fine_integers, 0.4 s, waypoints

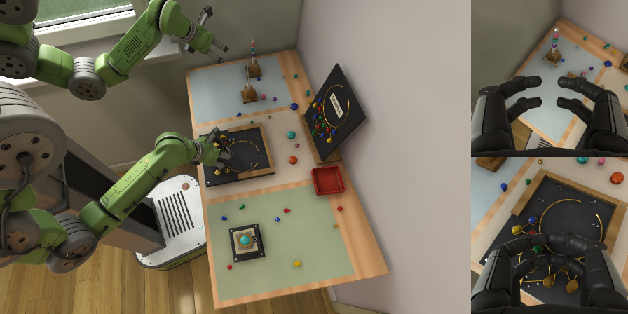R 384 -78 35, 58 16 -80, 27 -96 0, 0, tips 18 -7 131, 18 6 132, -18 8 130, -18 -5 130. L 495 204 202, 54 20 -82, 34 -94 0, 22, tips 18 19 130, 18 -19 131, -18 -19 131, -18 19 131. Base. Camera 314 -494 804, 11 44 -89, 91 -40 -8
38428,-7825,3476,-28750,-3948,-9677,0,1842,-701,13111,1842,624,13176,-1842,758,13019,-1842,-531,12958,49517,20408,20180,-28540,-5052,-9060,2177,1842,1869,13035,1842,-1908,13110,-1842,-1939,13051,-1842,1931,13070,0,0,0

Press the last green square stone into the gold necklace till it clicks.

38071,-7947,2143,-28799,-3927,-9555,0,1842,-533,12896,1842,116,12859,-1842,389,12892,-1842,-337,12952,49572,20425,20149,-28540,-5049,-9040,2189,1842,1940,13024,1842,-1918,13102,-1842,-1969,13052,-1842,1920,13077,1,-2,-1
